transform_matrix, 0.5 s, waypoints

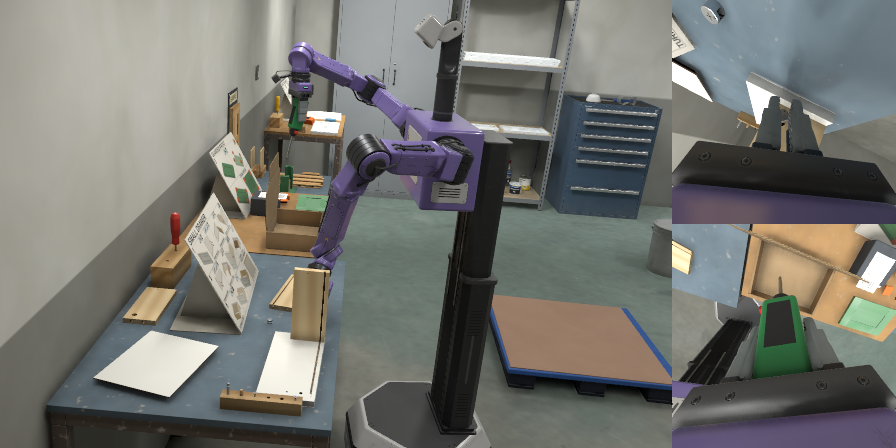R 480 -331 465, -1 1 -100, 38 -93 -1, 46. L 471 389 46, 32 62 -72, -94 13 -30, 13. Base. Camera 570 1962 878, -10 -94 -33, -99 8 7
right matrix: 0.926 0.378 -0.010 0.480 0.378 -0.926 0.011 -0.331 -0.005 -0.014 -1.000 0.465; gripper: 0.046
left matrix: 0.094 -0.943 0.318 0.471 -0.774 0.131 0.619 0.389 -0.626 -0.304 -0.718 0.046; gripper: 0.013
base: 0.000 0.000 0.000

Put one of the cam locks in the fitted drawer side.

right matrix: 0.926 0.379 -0.007 0.479 0.379 -0.925 0.009 -0.330 -0.003 -0.011 -1.000 0.467; gripper: 0.036
left matrix: 0.093 -0.942 0.324 0.471 -0.766 0.140 0.627 0.407 -0.636 -0.306 -0.708 0.043; gripper: 0.000
base: 0.000 0.000 0.001
